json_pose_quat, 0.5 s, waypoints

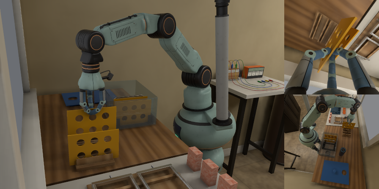R 472 368 194, 0 0 -100, -26 97 0, 0, tips 0 -10 145, 6 4 144, -4 4 145. Base. Camera 384 1204 553, -10 -94 -33, -99 10 4
{"arm": {"position": [0.472, 0.368, 0.194], "rotation": [0.001, -0.129, 0.992, 0.000], "gripper": 0.000, "thumb": [0.000, -0.010, 0.145], "index": [0.006, 0.004, 0.144], "middle": [-0.004, 0.004, 0.145]}, "base": [0.000, 0.000, 0.000]}

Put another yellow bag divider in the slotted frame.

{"arm": {"position": [0.449, 0.276, 0.264], "rotation": [0.000, -0.128, 0.992, 0.000], "gripper": 0.038, "thumb": [0.000, 0.018, 0.125], "index": [-0.026, -0.015, 0.113], "middle": [0.028, -0.017, 0.111]}}
